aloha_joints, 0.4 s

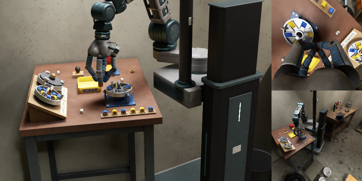R joints -37 -72 16 98 1 59 55, 54 491 107, -4 12 -99, 58 81 7, 14, tips 0 -15 157, 17 0 157, 0 18 157, -16 0 157. Torso joints 547. Base. Camera -1363 1110 714, 81 -44 -40, -49 -87 -3
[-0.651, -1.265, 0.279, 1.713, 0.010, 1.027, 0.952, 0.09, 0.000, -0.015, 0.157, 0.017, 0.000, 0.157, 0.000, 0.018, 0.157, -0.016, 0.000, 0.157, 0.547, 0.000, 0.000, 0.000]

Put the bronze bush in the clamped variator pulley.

[-0.677, -1.334, 0.172, 1.749, -0.001, 1.209, 0.860, 0.00, 0.000, -0.008, 0.154, 0.008, 0.000, 0.153, 0.000, 0.009, 0.153, -0.009, 0.000, 0.153, 0.546, 0.000, 0.000, 0.000]
